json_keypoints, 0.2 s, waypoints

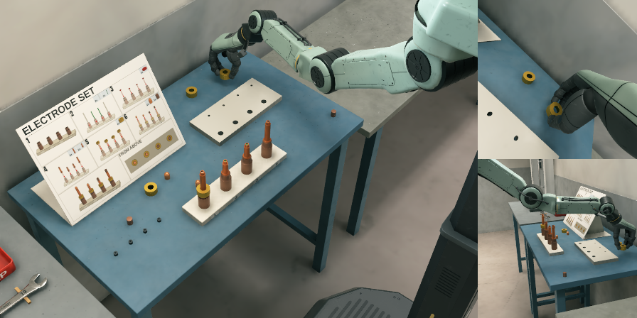R 810 -199 50, 0 0 -100, 99 11 0, 27, tips 20 32 149, 31 78 150, 8 77 150, -13 50 71. Base. Camera -242 1038 1402, 42 -53 -74, -78 -63 0
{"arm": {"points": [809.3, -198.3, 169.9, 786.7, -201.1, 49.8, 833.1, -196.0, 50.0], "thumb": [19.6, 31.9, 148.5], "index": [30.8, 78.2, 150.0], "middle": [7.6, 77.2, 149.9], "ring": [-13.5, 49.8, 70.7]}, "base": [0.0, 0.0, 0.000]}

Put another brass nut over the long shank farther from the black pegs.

{"arm": {"points": [798.5, -178.9, 194.7, 783.1, -184.0, 74.8, 813.7, -175.6, 74.7], "thumb": [20.6, 50.9, 143.5], "index": [29.0, 67.6, 147.2], "middle": [7.4, 67.9, 146.6], "ring": [-13.5, 50.8, 67.7]}}
